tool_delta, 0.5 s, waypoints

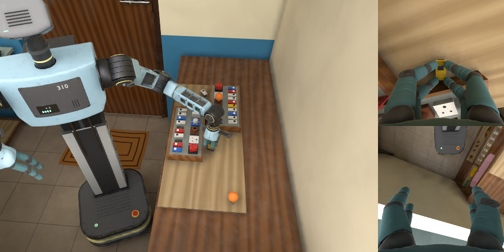R -505 705 412, 0 100 0, 95 0 30, 112, tips 19 -66 131, 19 66 131, -19 66 131, -19 -66 131. L 107 1083 810, 0 100 0, -40 0 -91, 10, tips 19 13 131, 19 -13 131, -19 -12 131, -19 13 131. Base. Camera 1132, 0 76 65, 100 0 0

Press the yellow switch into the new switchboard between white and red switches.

R500500500i500500500m500500500 L507497502500500500499t500500500i500500500m500499500r500500500 B500500500
